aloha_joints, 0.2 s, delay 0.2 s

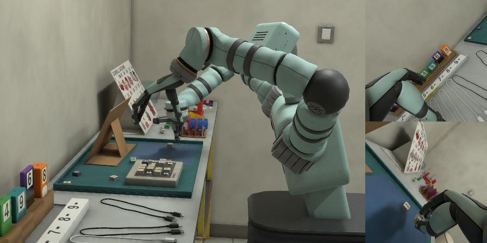R joints 129 89 -137 112 -159 115 -82, 472 -523 67, -3 -34 -94, 2 -94 34, 14, tips 13 25 104, 18 50 105, 3 52 105. L joints 52 129 -8 115 140 -81 54, 439 348 317, 0 0 -100, -100 0 0, 81, tips 13 10 103, 18 -89 104, 3 -90 105. Torso joints 136. Base. Camera 278 1694 616, 8 -97 -22, -100 -9 3
[0.910, 2.260, -0.147, 2.002, 2.449, -1.415, 0.948, 1.00, 0.013, 0.010, 0.103, 0.018, -0.089, 0.104, 0.003, -0.090, 0.105, 2.244, 1.551, -2.388, 1.947, -2.772, 2.015, -1.436, 0.17, 0.013, 0.025, 0.104, 0.018, 0.050, 0.105, 0.003, 0.052, 0.105, 0.136, 0.000, 0.000, 0.000]

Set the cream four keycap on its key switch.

[0.910, 2.259, -0.147, 2.001, 2.448, -1.415, 0.947, 1.00, 0.013, 0.010, 0.103, 0.018, -0.089, 0.104, 0.003, -0.090, 0.105, 2.248, 1.321, -2.311, 2.007, -2.678, 2.193, -1.339, 0.00, 0.013, 0.028, 0.104, 0.018, 0.048, 0.104, 0.003, 0.049, 0.104, 0.136, 0.000, 0.000, 0.000]
